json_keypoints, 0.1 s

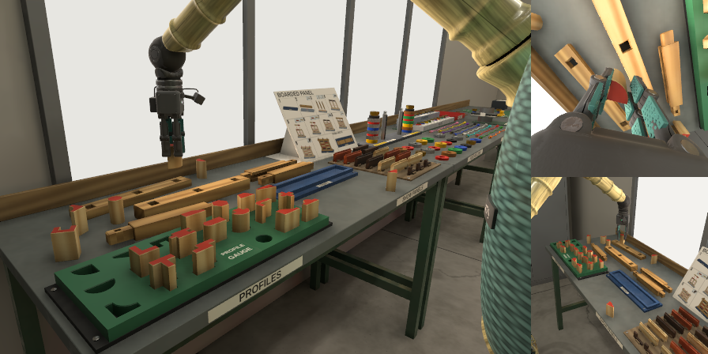R 881 -243 146, 1 -1 -100, -45 89 -1, 31. Base. Camera 300 518 354, 37 -88 -29, -92 -39 1
{"arm": {"points": [880.3, -242.5, 266.1, 892.4, -265.8, 146.4, 869.5, -220.7, 145.9]}, "base": [0.0, 0.0, 0.000]}

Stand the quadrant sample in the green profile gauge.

{"arm": {"points": [869.6, -183.0, 265.2, 876.8, -202.3, 145.2, 863.8, -163.4, 145.2]}, "base": [0.0, 0.0, 0.001]}
